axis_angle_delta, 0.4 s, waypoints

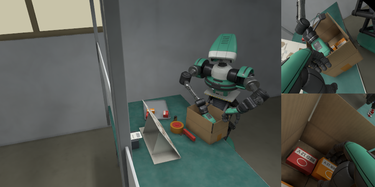R 538 178 67, -5 2 -100, 26 96 0, 56, tips 15 11 125, 21 82 125, 4 82 125, -13 83 122, -27 85 110. L 567 322 218, 1 0 -100, 25 97 0, 40, tips 15 -19 124, 21 -74 126, 4 -74 125, -12 -75 121, -27 -77 110. Base. Camera 1767 699 1021, -62 -64 -45, -70 71 -5

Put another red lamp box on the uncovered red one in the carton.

right position: 0.1 0.0 2.3; gripper: 5.6; thumb: 0.0 0.0 0.0; index: 0.0 0.0 0.0; middle: 0.0 0.0 0.0; ring: 0.0 0.0 0.0; little: 0.0 0.0 0.0
left position: 0.0 0.0 0.0; gripper: 4.0; thumb: 0.0 0.0 0.0; index: 0.0 0.0 0.0; middle: 0.0 -0.1 0.0; little: 0.0 0.0 0.0
